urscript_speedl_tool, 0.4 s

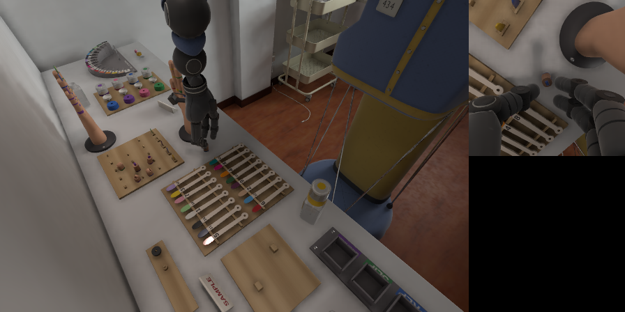R -114 527 542, 0 100 3, 28 -3 96, 20, tips 0 -22 177, 15 20 178, -15 20 178. Base. Camera 1365, -4 75 66, 100 5 0

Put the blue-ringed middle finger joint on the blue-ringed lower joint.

speedl(in_tool([0.000, 0.001, 0.006, 0.00, 0.00, -0.08]), a=5)
rq_move(223)
set_thumb([0.000, 0.000, 0.000])
set_index([0.000, 0.000, 0.000])
set_middle([0.000, 0.000, 0.000])
set_base([0.000, 0.000, 0.000])
